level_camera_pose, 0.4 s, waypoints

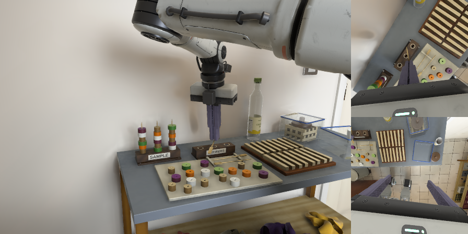R 521 44 651, 0 100 0, 99 0 14, 128. L 121 265 748, 8 98 16, 88 0 -48, 2. Base. Camera 343, 0 26 96, 100 1 0
R630511413500600500599500514128 L530566437508598516588500452002 B500500500

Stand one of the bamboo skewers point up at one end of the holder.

L528564437511591539596501471000
